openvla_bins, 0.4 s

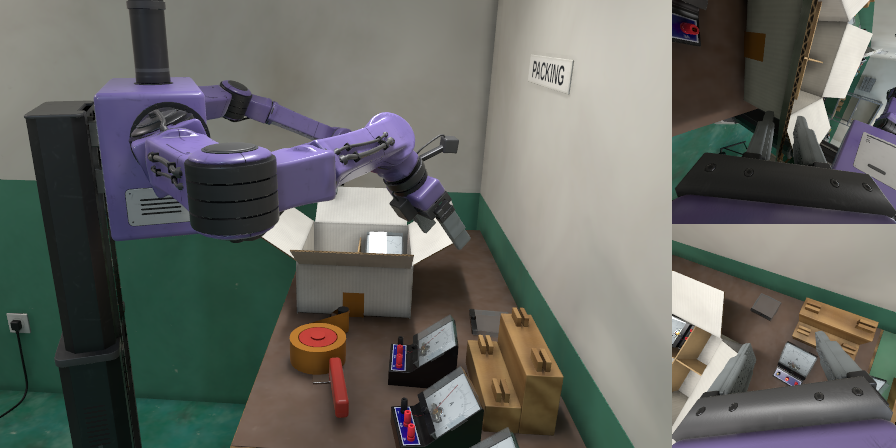R 186 12 961, 54 65 54, 48 29 -83, 82. L -9 -81 1538, -9 81 -59, -5 -59 -81, 29. Base. Camera 601, 1 -95 -32

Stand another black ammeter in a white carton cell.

128 128 128 128 128 128 221 128 128 128 128 128 128 56 128 128 128
